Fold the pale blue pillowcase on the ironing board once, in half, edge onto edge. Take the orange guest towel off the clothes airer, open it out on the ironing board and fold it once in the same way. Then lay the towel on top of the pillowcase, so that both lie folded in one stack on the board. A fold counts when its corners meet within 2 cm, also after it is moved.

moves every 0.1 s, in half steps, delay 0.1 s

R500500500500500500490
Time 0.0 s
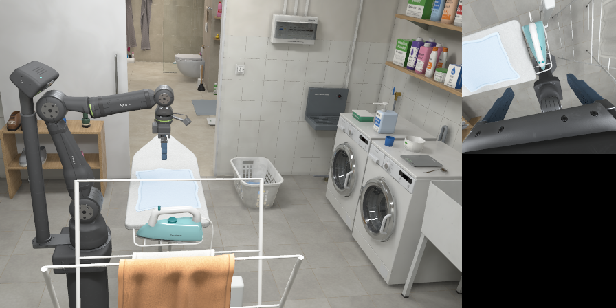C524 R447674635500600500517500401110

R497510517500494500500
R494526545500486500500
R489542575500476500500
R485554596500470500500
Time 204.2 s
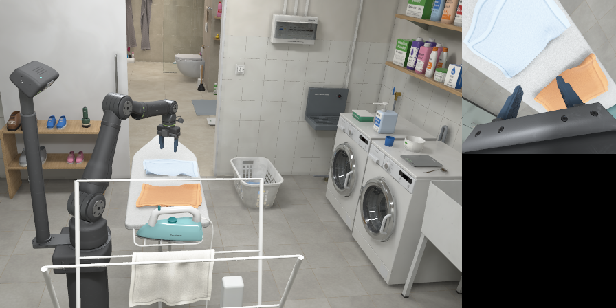C524 R434723761500600500594500465070

hold
R500500500
R499504504500500500470
R493520524500496500500
R485540548500494500500
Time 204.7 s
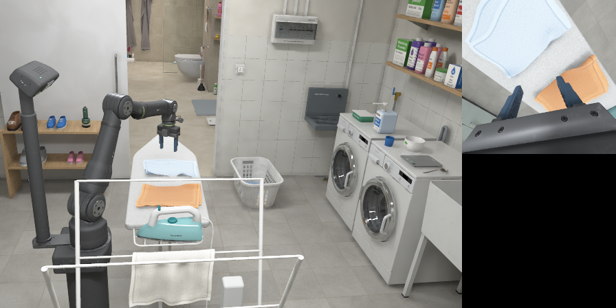C524 R434725762500600501594500466064

R479560573500490500500
R476570585500488500500
R473580596500488500500
R472582597500488500500
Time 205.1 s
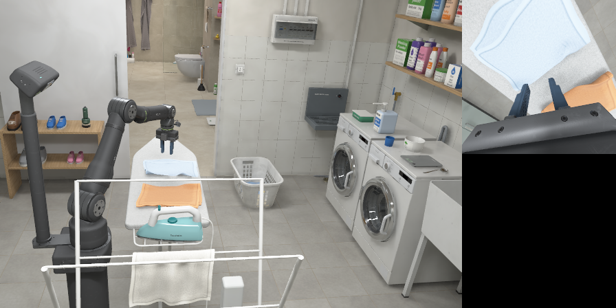C524 R429738779500600500596500473040

R472586597500486500500
R475584589500488500500
R484572561500492500500
R493560530
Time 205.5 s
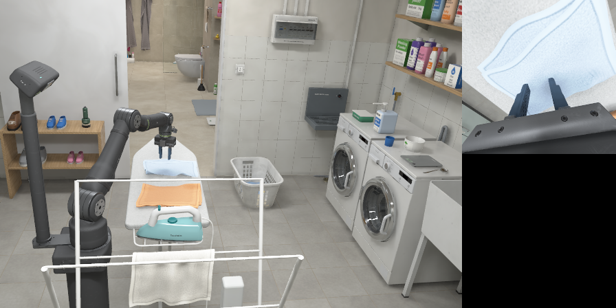C524 R424755796500600499598500481040

R498548510503498500500
R500546503
R501524499
R501510499
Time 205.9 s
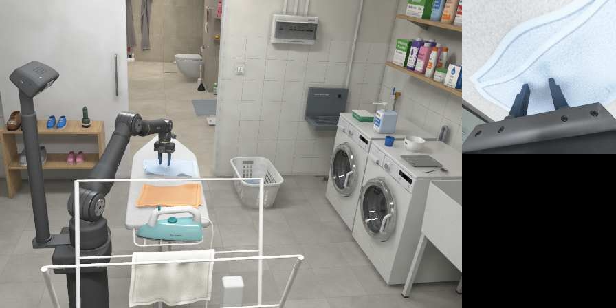C524 R424764797500600500598500482040

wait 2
R500500500
hold
R500502500
hold
R500504500
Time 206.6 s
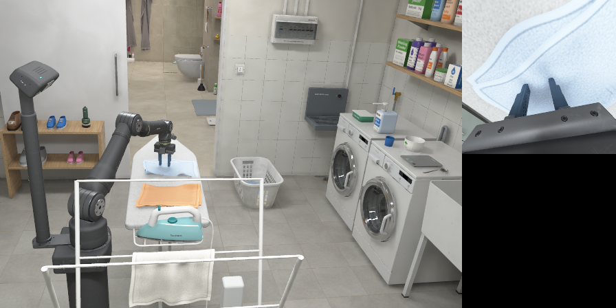C524 R424764797500600500598500482040

hold
R500504500
hold
R500502500
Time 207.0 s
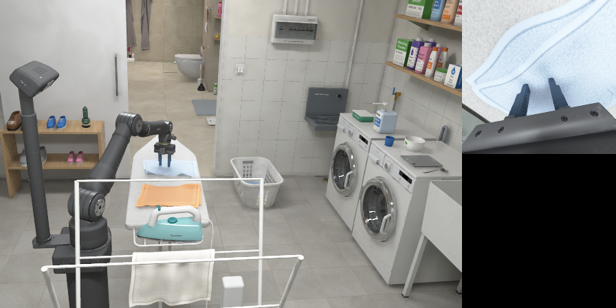C524 R424765797500600500598500482040

R500502500
hold
R500502500
hold
hold
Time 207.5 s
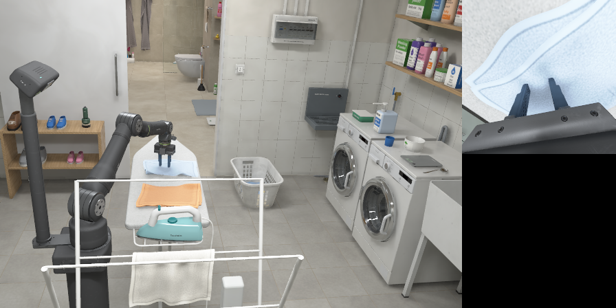C524 R424765797500600500598500482040

hold
hold
hold
R500502500
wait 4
R503502509
R507502516
R508502520
R508502520
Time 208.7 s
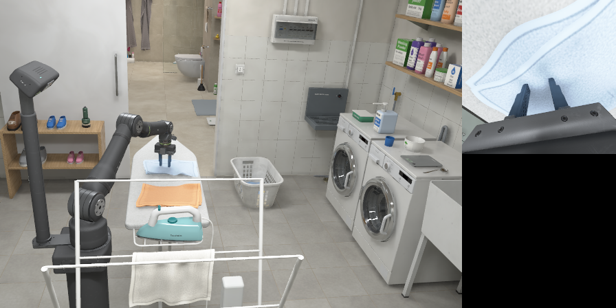C524 R425765799500600500598500482040

hold
hold
hold
hold
